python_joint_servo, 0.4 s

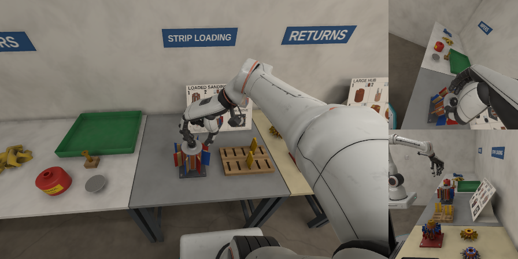R joints 6 -18 122 15 79 -104, 434 97 305, 0 0 -100, 44 90 0, 45, tips 21 33 176, 34 99 178, 9 99 178, -14 57 94, -30 56 85. Torso joints 505. Base. Camera 22 149 756, 72 -6 -69, -9 -100 0
arm.servo_j([0.098, -0.320, 2.124, 0.269, 1.378, -1.818])
arm.gripper.move(0.045)
arm.move_thumb(0.021, 0.033, 0.176)
arm.move_index(0.034, 0.099, 0.178)
arm.move_middle(0.009, 0.099, 0.178)
arm.move_ring(-0.014, 0.057, 0.094)
arm.move_little(-0.030, 0.056, 0.085)
torso.move(0.505)
base.move(0.000, 0.000, 0.000)

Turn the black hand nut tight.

finish()
